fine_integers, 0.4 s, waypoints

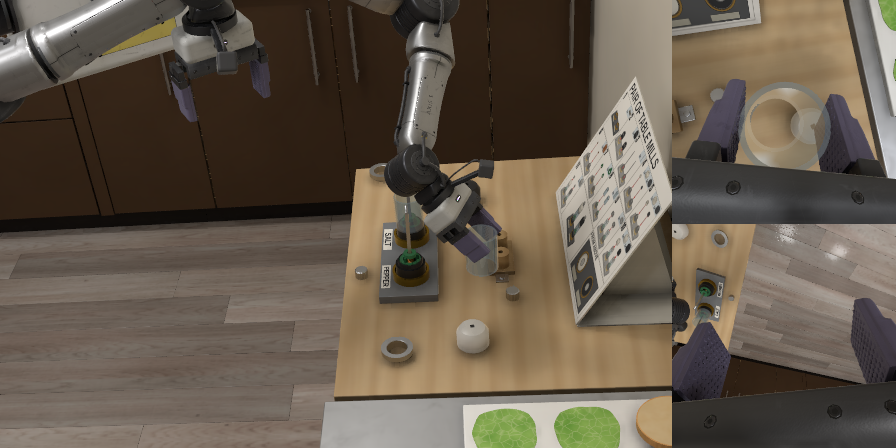R 524 34 1463, 0 0 -100, 0 -100 0, 94. L 482 449 1023, 55 45 -71, 63 -77 0, 55. Base. Camera 1762 -337 2127, -76 31 -57, 44 89 -11
52436,3380,146278,-31408,-4,4,9400,48230,44886,102284,-25324,-9031,-10482,5468,0,0,0

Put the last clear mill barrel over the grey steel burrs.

52444,3378,146285,-31418,-5,-1,9400,34137,40823,109829,-25316,-9037,-10461,4499,5,-2,1
